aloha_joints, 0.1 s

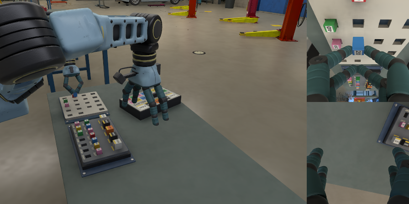R joints 26 121 -18 123 -61 84 110, 332 -396 274, 0 0 -100, 0 100 0, 112, tips 19 -66 131, 19 66 131, -19 66 131, -19 -66 131. L joints 96 66 -119 96 -61 64 0, 434 269 69, -13 -43 -89, 95 -30 0, 14, tips 19 16 130, 19 -15 131, -19 -7 127, -19 6 127. Torso joints 712. Base. Camera -57 -840 599, 61 64 -46, 73 -68 2
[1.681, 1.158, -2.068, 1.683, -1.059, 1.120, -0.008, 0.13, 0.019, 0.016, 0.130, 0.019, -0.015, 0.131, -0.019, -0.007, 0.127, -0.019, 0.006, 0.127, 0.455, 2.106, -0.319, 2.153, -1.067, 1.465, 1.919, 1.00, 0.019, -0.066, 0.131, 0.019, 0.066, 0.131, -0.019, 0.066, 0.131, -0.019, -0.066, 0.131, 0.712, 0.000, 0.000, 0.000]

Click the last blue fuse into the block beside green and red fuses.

[1.726, 1.152, -2.057, 1.875, -1.122, 1.079, 0.202, 0.00, 0.019, 0.008, 0.127, 0.019, -0.002, 0.125, -0.019, -0.005, 0.126, -0.019, 0.003, 0.126, 0.453, 2.105, -0.318, 2.152, -1.068, 1.465, 1.919, 1.00, 0.019, -0.066, 0.131, 0.019, 0.066, 0.131, -0.019, 0.066, 0.131, -0.019, -0.066, 0.131, 0.712, 0.000, 0.000, 0.000]
